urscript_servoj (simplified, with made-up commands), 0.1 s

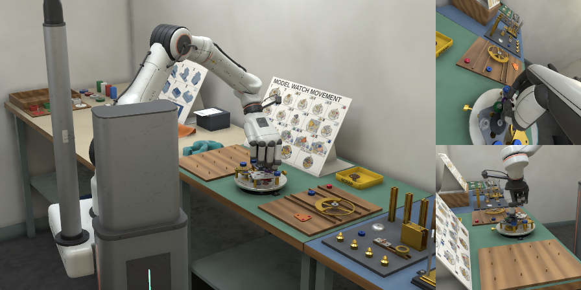R joints 63 33 91 -61 92 105, 192 -543 71, -1 0 -100, -100 2 1, 0, tips 24 52 155, 26 79 157, 9 63 94, -14 60 84, -31 58 76. Torso joints 519. Base. Camera -1591 372 872, 87 -36 -34, -38 -92 0
servoj([1.0977, 0.5841, 1.5929, -1.0621, 1.6130, 1.8326])
rq_move(255)
set_thumb([0.024, 0.052, 0.155])
set_index([0.026, 0.079, 0.157])
set_middle([0.009, 0.063, 0.094])
set_ring([-0.014, 0.060, 0.084])
set_little([-0.031, 0.058, 0.076])
set_torso([0.519])
set_base([0.000, 0.000, 0.0000])

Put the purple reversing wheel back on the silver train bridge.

servoj([1.0981, 0.5846, 1.5927, -1.0616, 1.6120, 1.8326])
set_thumb([0.024, 0.051, 0.155])
set_index([0.026, 0.081, 0.157])
set_ring([-0.015, 0.059, 0.083])
set_little([-0.031, 0.058, 0.075])
